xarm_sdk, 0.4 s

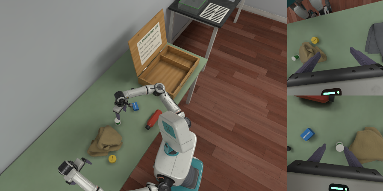R 528 -207 128, 4 -3 -100, 17 99 -2, 77. L 552 313 199, -4 -21 -98, 19 96 -22, 128. Base. Camera 49 551 1621, 21 -54 -81, -93 -36 0
right.set_servo_cartesian([528.5, -206.5, 127.5, -178.8, 2.3, 170.3])
right.set_gripper_position(512)
left.set_servo_cartesian([552.4, 313.1, 198.6, -167.5, -0.1, 169.0])
left.set_gripper_position(850)
base.move(0.0, 0.0, 0.0)

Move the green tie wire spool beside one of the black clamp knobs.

right.set_servo_cartesian([535.0, -200.9, 115.4, -179.2, 7.9, 171.1])
right.set_gripper_position(492)
left.set_servo_cartesian([552.3, 312.9, 198.7, -167.5, -0.1, 169.0])
